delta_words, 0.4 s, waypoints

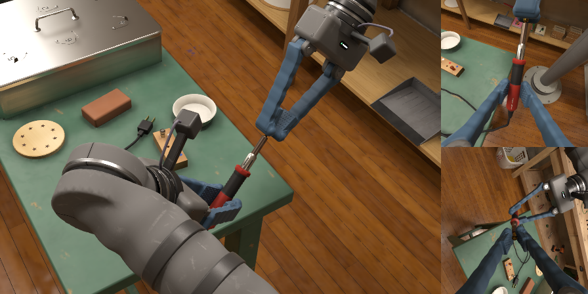R 92 541 543, -52 70 -50, -69 -68 -25, 6. L 25 625 477, 51 70 49, 69 0 -72, 19. Camera 1627, 3 73 68, 100 -4 0

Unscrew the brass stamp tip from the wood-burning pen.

R away 1 tipaway 31 ccw 43 tipleft 31 close 6 L right 0 tipaway 0 close 19
